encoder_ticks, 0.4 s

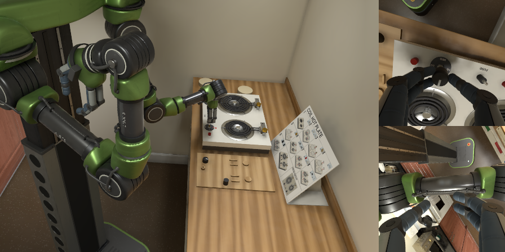R joints -1 61 119 -1 112 1, 303 -214 1597, -47 -1 -88, 88 0 -47, 40, tips 0 -29 145, 12 28 146, -12 28 146. L joints 61 9 89 -37 -84 -111, 254 657 989, 1 -1 -100, -64 76 -1, 21, tips 0 19 145, 12 -19 146, -12 -20 146. Torso joints 825. Base. Camera 849 -649 2049, -38 69 -62, 85 52 6
2035,2746,3397,2040,3326,2055,40,0,-29,145,12,28,146,-12,28,146,2738,2150,3063,1631,1095,784,21,0,19,145,12,-19,146,-12,-20,146,825,0,0,2048

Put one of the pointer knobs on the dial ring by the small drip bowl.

2035,2746,3397,2040,3326,2055,40,0,-29,145,12,28,146,-12,28,146,2730,2147,3049,1623,1106,800,7,0,9,142,12,-12,144,-12,-12,144,825,0,0,2048
